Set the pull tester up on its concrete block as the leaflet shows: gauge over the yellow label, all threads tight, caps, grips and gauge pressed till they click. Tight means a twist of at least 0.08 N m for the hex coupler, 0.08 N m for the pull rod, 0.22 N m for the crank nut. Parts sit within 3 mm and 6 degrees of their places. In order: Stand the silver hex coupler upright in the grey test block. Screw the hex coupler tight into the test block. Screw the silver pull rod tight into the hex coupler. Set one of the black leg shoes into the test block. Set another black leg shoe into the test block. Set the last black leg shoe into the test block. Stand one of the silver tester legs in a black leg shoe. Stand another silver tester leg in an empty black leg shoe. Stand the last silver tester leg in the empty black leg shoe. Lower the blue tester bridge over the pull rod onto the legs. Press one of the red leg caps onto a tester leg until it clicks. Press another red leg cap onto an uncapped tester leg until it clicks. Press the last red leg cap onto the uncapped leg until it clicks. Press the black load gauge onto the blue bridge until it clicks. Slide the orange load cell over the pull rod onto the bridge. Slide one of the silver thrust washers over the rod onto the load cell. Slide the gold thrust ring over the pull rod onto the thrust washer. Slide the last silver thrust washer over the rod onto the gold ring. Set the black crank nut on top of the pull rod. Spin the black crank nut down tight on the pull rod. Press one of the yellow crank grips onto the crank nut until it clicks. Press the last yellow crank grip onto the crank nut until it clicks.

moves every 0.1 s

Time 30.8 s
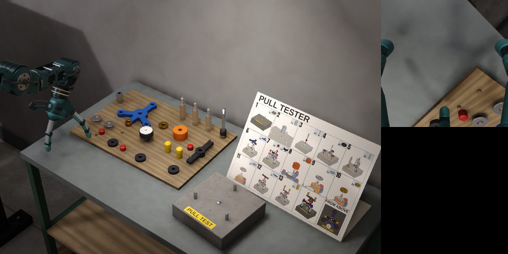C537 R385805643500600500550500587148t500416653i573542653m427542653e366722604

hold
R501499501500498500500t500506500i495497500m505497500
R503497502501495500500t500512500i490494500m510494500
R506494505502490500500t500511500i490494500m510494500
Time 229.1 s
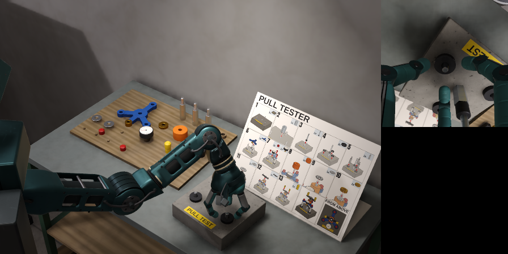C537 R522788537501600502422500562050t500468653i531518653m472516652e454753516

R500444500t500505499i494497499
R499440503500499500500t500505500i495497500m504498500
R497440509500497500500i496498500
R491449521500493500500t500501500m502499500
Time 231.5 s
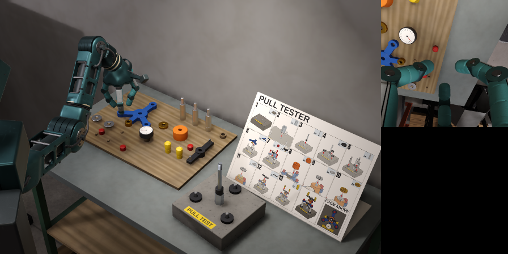C537 R439760621500600500421500439036t500474652i523513652m478513652e411740558

R488552505
R497547501
R500536499
R500521499
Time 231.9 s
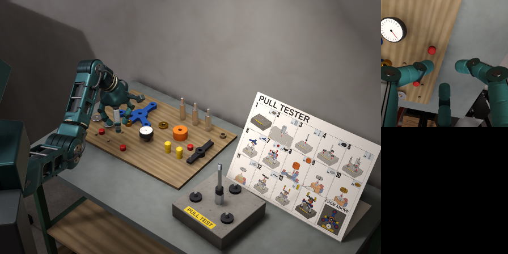C537 R436780622500600499423499436036t500474652i523513652m478513652e408751553

R500508500
hold
R500500500
hold
B503500503
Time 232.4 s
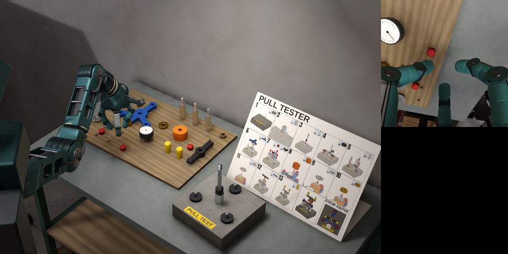C537 R436782622500600500423500436036t500474652i523513652m478513652e408752553

B511500514
B523501530
R498502503 B534501546
R496503505 B544502558
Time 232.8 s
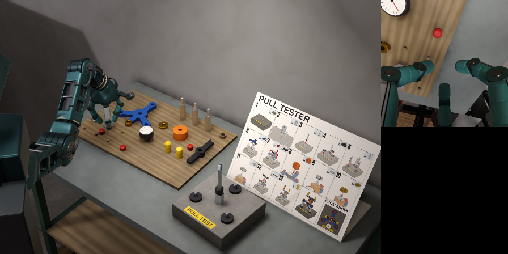C537 R423781632499600500428500431036t500474652i523513652m478513652e400752562

B552503567
B557504574
R498500500 B558504575
B557504573
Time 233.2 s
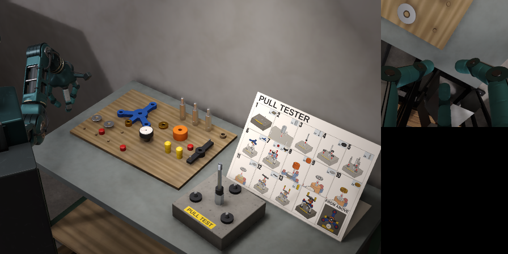C537 R388782655500600500441500419036t500474652i523513652m478513652e373752584

B553504568
B547503560
B538502547
R503498498 B527501533
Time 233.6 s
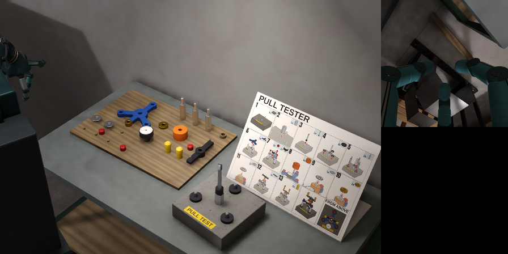C537 R342782673500600499459500409036t500474652i523513652m478513652e347752598

B515501519
B505501503
R504497498 B500501492
B500501483
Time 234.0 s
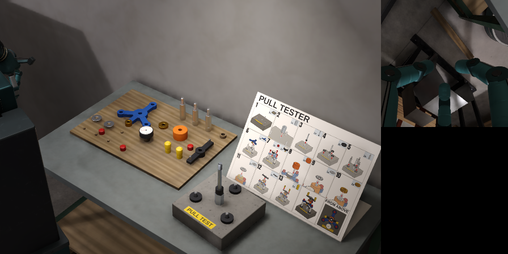C537 R336782675500600500461500408036t500474652i523513652m478513652e343752601

B501501475
B502501466
R500502501 B503501459
B504501452
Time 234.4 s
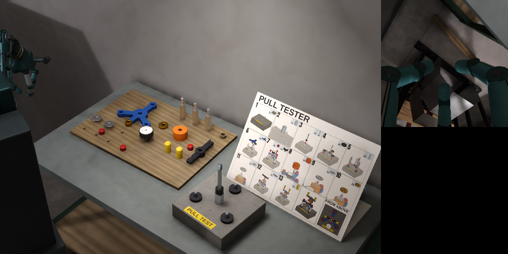C537 R351782679500600500453500412036t500474652i523513652m478513652e351752604

R502499500 B504501445
B504501438
R501500500 B504500432
B505500427
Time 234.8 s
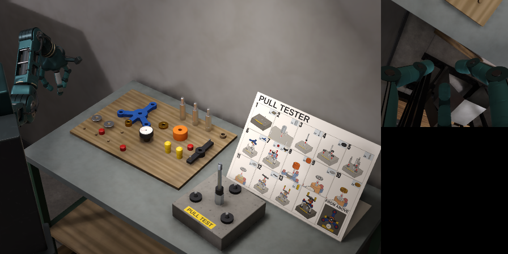C537 R376782681500600500441500419036t500474652i523513652m478513652e367752607

B506500423
B506500418
R501500500 B506500416
B506500414
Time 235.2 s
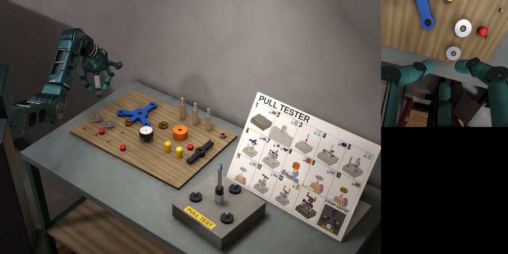C537 R413782677500600500424500435036t500474652i523513652m478513652e388752608

B506500413
B506500412
B506500413
B506500414
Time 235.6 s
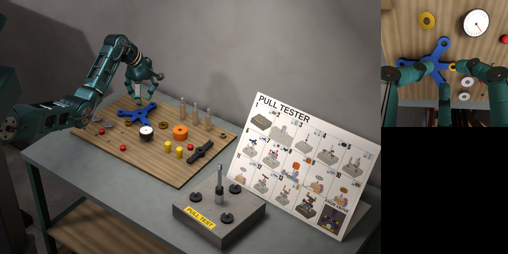C537 R452782664500600500410500456036t500474652i523513652m478513652e411752603

B506500416
B506500419
B506501424
B506501429
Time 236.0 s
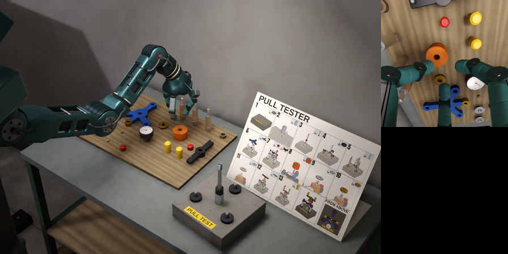C537 R488782640500600500402500480036t500474652i523513652m478513652e430752593

B505501434
R499500501 B504501440
B504501447
B504501455
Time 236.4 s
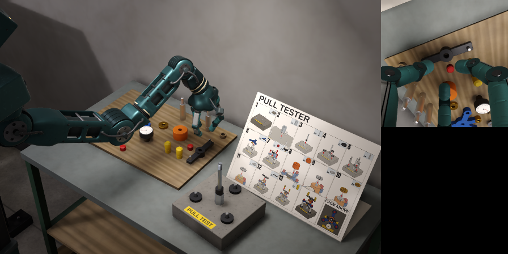C537 R508782619500600500400500498036t500474652i523513652m478513652e442752583

B503501463
R499500501 B502501471
B502501480
R499499501 B502501489
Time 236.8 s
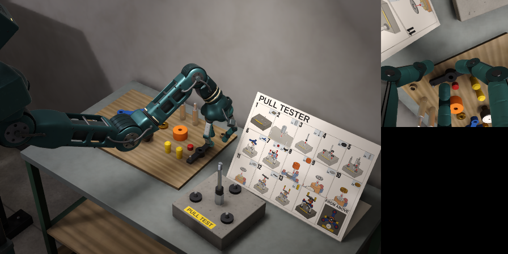C537 R517782607500600500400500507036t500474652i523513652m478513652e448752577

hold
R499500502
hold
hold
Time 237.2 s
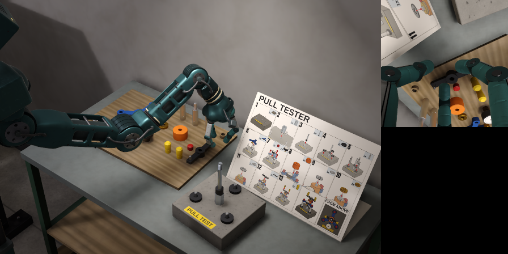C537 R517782606500600500400500508036t500474652i523513652m478513652e449752577

hold
R499499508500497499500 B500500500
R496498519501494499500
R493497533501491498500
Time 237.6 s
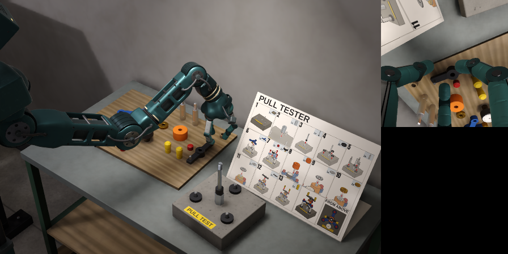C537 R516781612501600501400501502036t500474652i523513652m478513652e448752579

R490496543501488497500
R486495550502485497500
R483495553502484497500
R481495554502484496500
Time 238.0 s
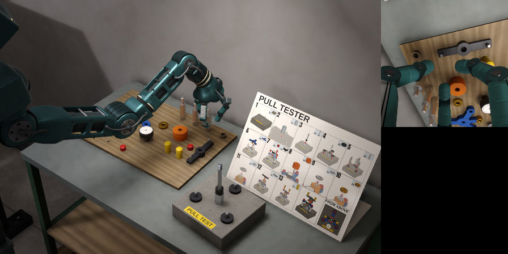C537 R511780630504600503401505484036t500474652i523513652m478513652e444748587

R479496553503484496500
R477496553503484496500
R475495552503484497500
R473495550502485497500
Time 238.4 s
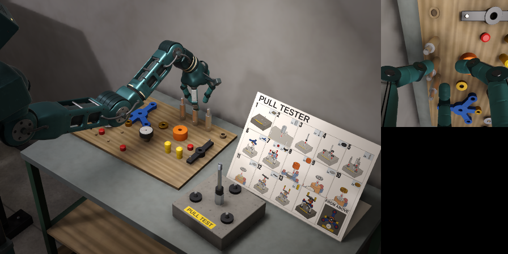C537 R500778655508599508410511459036t500474652i523513652m478513652e438744596

R472496549503485497500
R472499545503486497500
R475504538502488497500
R483511525502492498500
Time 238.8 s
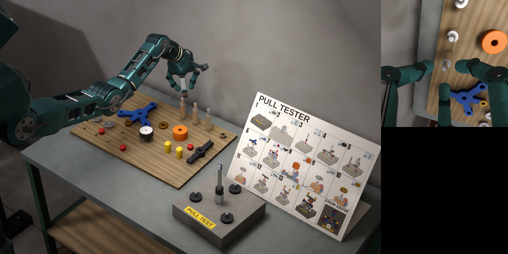C537 R489778673511599512419516443036t500474652i523513652m478513652e432740603

R492516511501496499500
R498512502
hold
hold
